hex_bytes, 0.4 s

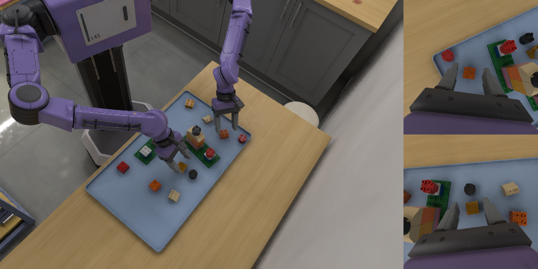R 29 974 423, 47 85 -26, -49 0 -87, 56. L 190 964 570, 14 86 -49, -96 0 -27, 56. Base. Camera 1030, 9 87 48, 99 -10 0

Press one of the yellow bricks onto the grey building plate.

78C8028BF80080080068580080080080080080066A800800800
